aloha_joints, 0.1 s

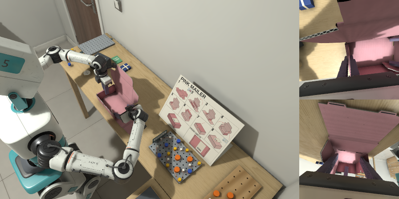R joints 70 52 -77 93 -60 58 -62, 493 -97 25, 2 77 -64, -100 2 0, 88. L joints 89 21 -83 85 -92 97 -118, 497 81 40, 0 2 -100, -2 -100 -2, 9. Torso joints 299. Base. Camera 123 -796 1125, 40 47 -79, 76 -65 0
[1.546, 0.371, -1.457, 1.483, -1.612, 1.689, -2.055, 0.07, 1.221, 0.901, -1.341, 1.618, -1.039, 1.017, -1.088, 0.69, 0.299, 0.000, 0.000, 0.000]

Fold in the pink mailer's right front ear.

[1.549, 0.362, -1.464, 1.477, -1.617, 1.698, -2.051, 0.04, 1.220, 0.909, -1.336, 1.614, -1.033, 1.025, -1.097, 0.37, 0.299, 0.000, 0.000, 0.000]
